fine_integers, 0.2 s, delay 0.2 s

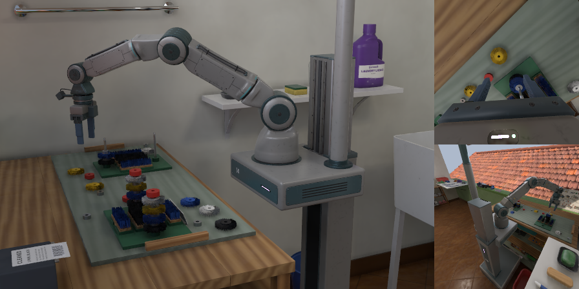R 612 -354 1018, 0 -1 -100, -60 -80 1, 73. Base. Camera 896 1451 1465, -38 -89 -26, -92 40 -2
61177,-35439,101788,29701,-9806,21,7286,0,0,0

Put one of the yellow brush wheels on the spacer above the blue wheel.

65244,-35722,95481,29658,-9936,19,7286,-9,0,0
